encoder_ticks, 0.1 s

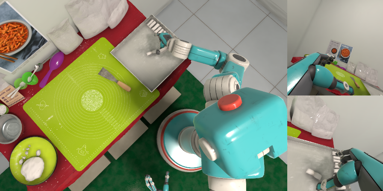R joints -29 30 42 124 14 -65 77, 239 -409 646, 38 -1 -92, 22 -97 10, 47, tips 10 -8 81, 10 69 82, 4 29 49, -6 26 44, -14 26 39. L joints -26 52 -14 111 8 47 93, 237 120 684, 13 -99 -1, -93 -12 -36, 63, tips 10 8 81, 14 -69 82, 3 -70 83, -8 -70 80, -19 -69 68. Torso joints 140. Camera 296 -21 1498, 0 -19 -98, -100 -2 0
1721,2390,2527,3463,2210,1307,2923,47,10,-8,81,10,69,82,4,29,49,-6,26,44,-14,26,39,1754,2644,1890,3314,2143,2581,3108,63,10,8,81,14,-69,82,3,-70,83,-8,-70,80,-19,-69,68,140

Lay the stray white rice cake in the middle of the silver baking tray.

1695,2396,2568,3503,2244,1276,2920,47,10,-8,81,10,69,82,4,29,49,-7,26,43,-14,26,39,1754,2644,1891,3314,2144,2580,3108,63,10,8,81,14,-69,82,3,-70,83,-8,-70,80,-19,-69,68,140
